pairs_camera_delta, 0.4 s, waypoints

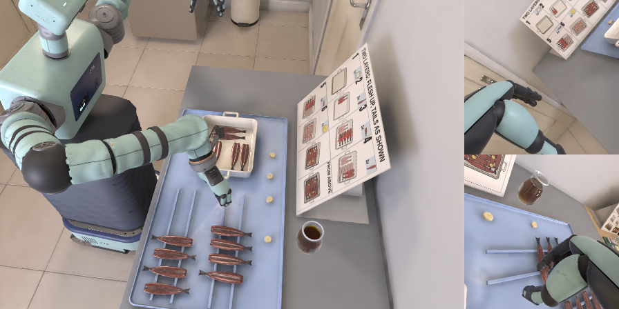R -31 110 857, -3 54 84, 56 70 -43, 17, tips 13 19 104, 13 60 105, 5 36 62. L -85 -467 1085, 0 59 81, -98 -16 12, 81, tips 13 10 103, 18 -89 104, 3 -90 105. Base. Camera 827, 0 -59 -81

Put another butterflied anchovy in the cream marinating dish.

R: position x=+5 y=+80 z=-55 rotation rx=-2.7 ry=+15.8 rz=+20.5 thumb thumb_x=+0 thumb_y=+1 thumb_z=+0 index index_x=+0 index_y=-1 index_z=+0 middle middle_x=+0 middle_y=+0 middle_z=+0 | L: position x=+0 y=+0 z=+0 | base forward=+0 left=+0 turn_left=+0.0
